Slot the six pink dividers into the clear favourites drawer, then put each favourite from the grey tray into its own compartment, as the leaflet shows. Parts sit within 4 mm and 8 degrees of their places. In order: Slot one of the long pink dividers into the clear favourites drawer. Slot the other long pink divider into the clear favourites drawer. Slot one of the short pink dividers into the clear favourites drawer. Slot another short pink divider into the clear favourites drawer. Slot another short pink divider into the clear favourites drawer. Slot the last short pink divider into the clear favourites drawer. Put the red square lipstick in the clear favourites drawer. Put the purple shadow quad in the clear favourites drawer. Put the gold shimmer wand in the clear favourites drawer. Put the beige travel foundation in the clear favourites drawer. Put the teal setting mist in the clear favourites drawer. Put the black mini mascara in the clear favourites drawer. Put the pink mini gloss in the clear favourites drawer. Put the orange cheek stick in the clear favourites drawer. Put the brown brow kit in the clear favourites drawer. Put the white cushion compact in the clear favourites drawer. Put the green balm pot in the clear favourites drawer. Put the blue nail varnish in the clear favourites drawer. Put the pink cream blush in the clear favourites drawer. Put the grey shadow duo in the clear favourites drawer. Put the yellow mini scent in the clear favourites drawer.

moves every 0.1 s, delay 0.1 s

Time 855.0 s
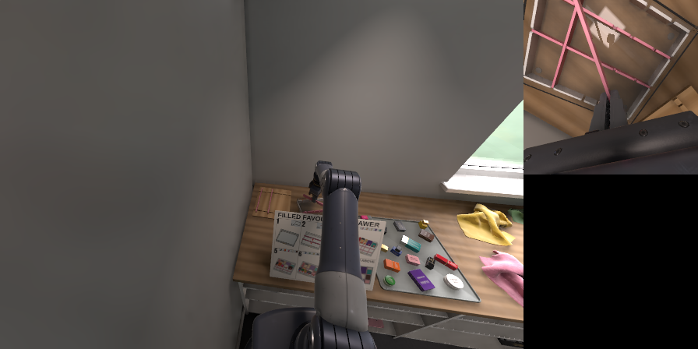C540 R575687415501600500433501426003e559588342

R519500495500532500500
R514504496500524500500
R509508498500515500500
R504506499500507500500
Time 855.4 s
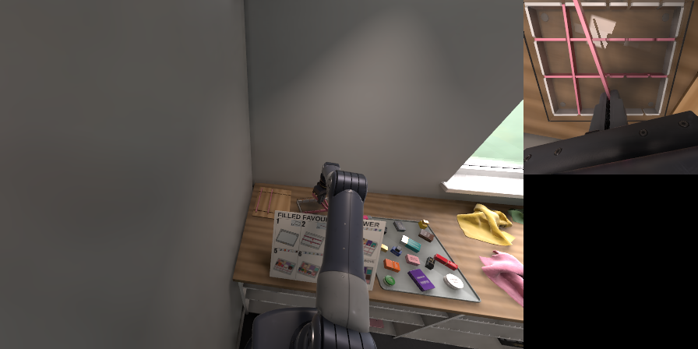C540 R583689414500600500408500461003e564590342

hold
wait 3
R499499499
hold
hold
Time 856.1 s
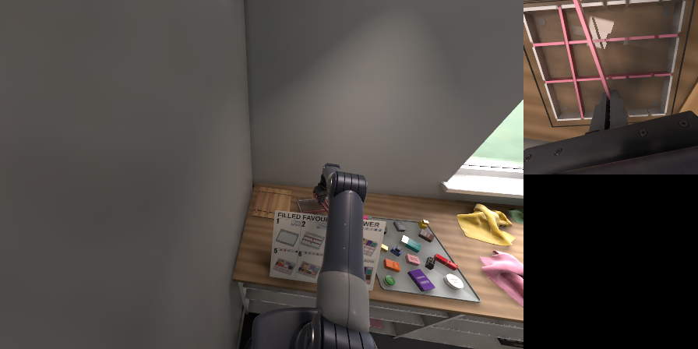C540 R583690414500600500407500463003e564590342

hold
R500507500
R501516500501501499500
R501517499501503499500
R500511499500505500500
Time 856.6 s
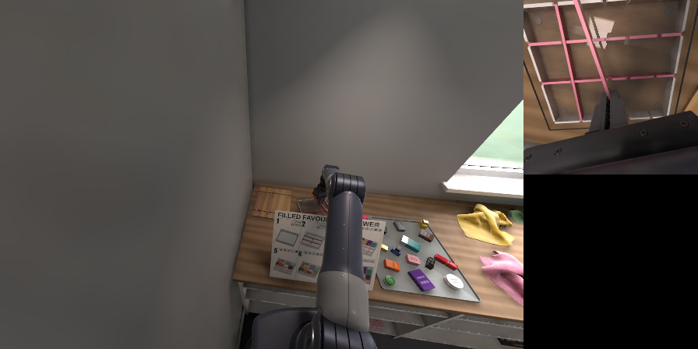C540 R583693414501600500407501463003e564593343

R500506499500510500500
R500504499500515500500
R500503499500513500500
R500504499500508500500
